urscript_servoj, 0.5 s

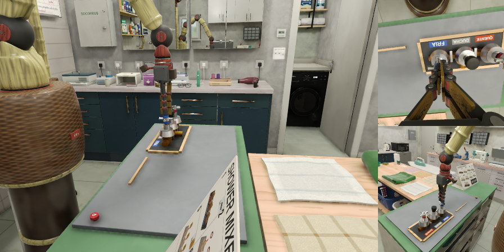R joints -11 19 32 98 -1 30 16, 544 102 1043, 0 0 -100, 7 100 0, 0. Torso joints 411. Base. Camera 778 -817 1307, -14 93 -33, 99 14 -2
servoj([-0.1976, 0.3365, 0.5638, 1.7159, -0.0098, 0.5179, 0.2777])
rq_move(255)
set_torso([0.411])
set_base([0.000, 0.000, 0.0000])

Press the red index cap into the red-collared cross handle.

servoj([-0.0868, 0.2756, 0.5683, 1.7688, 0.0003, 0.5181, 0.2643])
rq_move(187)
